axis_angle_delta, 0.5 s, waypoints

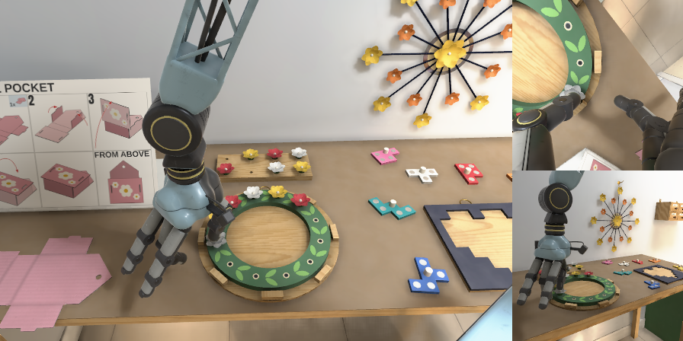R 570 290 65, 0 3 -100, -17 99 3, 55, tips 0 -40 176, 30 124 157, 0 38 178, -30 125 157. Camera 162 425 593, 64 -43 -64, -56 -83 -1

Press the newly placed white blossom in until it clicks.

position: 0.0 0.0 -1.0; rotation: 0.95 0.21 0.22 0.4; gripper: 5.4; thumb: 0.0 0.1 0.1; index: 0.0 0.0 0.0; middle: 0.0 0.0 0.0; ring: 0.0 0.0 0.0
